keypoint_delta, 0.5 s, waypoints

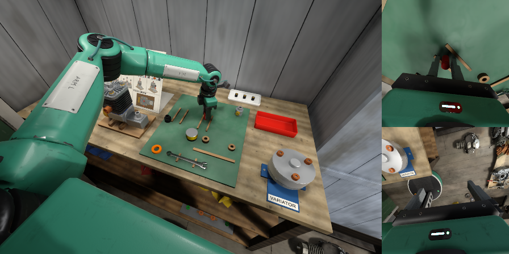R 520 295 81, 0 100 0, 93 0 -37, 110. L 75 508 566, 0 100 1, 25 0 -97, 29. Base. Head 22 46. Camera 548, 0 73 69, 100 0 0

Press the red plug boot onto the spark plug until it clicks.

R499499500501501500501501500 L500500500495499527509500471 B500500500 E500500
